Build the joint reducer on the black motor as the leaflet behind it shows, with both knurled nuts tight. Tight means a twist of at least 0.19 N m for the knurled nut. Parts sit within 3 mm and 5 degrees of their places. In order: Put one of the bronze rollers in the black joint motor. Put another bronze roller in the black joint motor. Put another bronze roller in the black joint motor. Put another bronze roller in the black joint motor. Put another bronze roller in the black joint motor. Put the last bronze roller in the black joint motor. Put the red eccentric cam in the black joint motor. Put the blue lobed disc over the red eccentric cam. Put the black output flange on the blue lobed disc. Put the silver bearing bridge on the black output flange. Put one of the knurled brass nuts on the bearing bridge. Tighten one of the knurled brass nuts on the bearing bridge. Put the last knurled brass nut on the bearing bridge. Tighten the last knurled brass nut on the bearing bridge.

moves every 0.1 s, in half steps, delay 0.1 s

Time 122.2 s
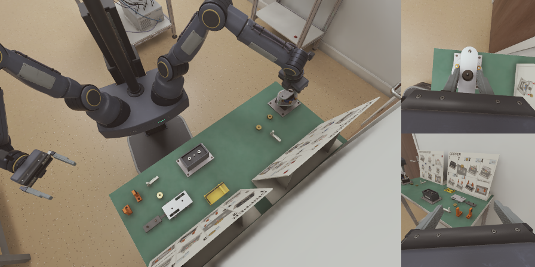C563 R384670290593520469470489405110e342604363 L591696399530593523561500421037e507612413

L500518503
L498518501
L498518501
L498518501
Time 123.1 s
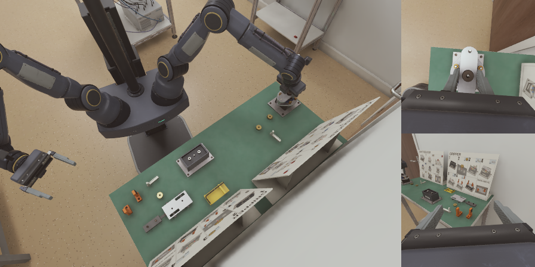C563 R384670290593520469470489405110e342604363 L591702399530593523561500421037e508614412

hold
hold
L498502501500500500510
L498502501500500500507
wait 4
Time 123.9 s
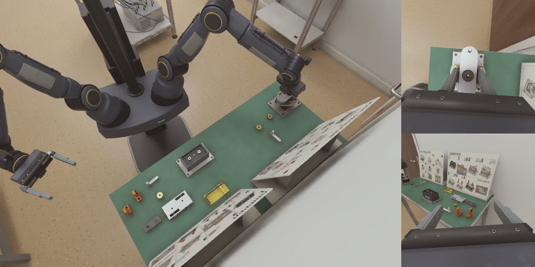C563 R384670290593520469470489405110e342604363 L591703399530593523561500421044e508614412

hold
hold
L498480501
L497462500
L487454490
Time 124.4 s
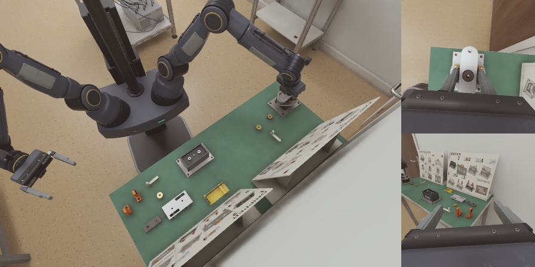C563 R384670290593520469470489405110e342604363 L591702399530593523561500421044e508613412

L476460480500502500494
L474476475500510503500
L475490476499520508500
L477498478499528511500
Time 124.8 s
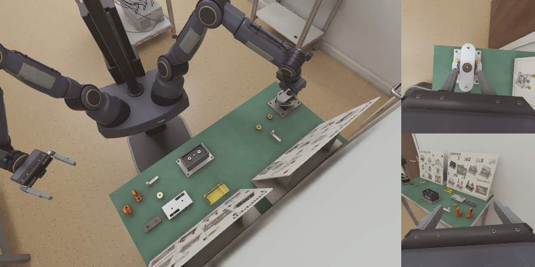C563 R384670290593520469470489405110e342604363 L588694396530593522558500419038e504611414

L478500479499532511500
L475504476499536511500
L474506475499536511500
L471506474499536511500
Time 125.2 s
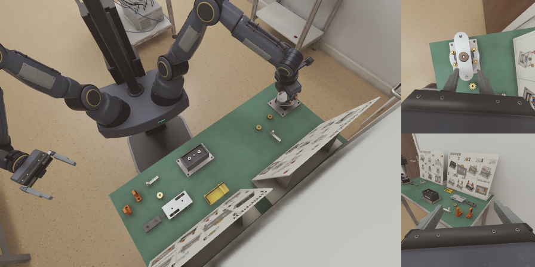C563 R384670290593520469470489405110e342604363 L583694391527595515539504408038e503610417

L470506473499534514500
L470510473499534514500
L469512468499534511500
L468512470499534511500
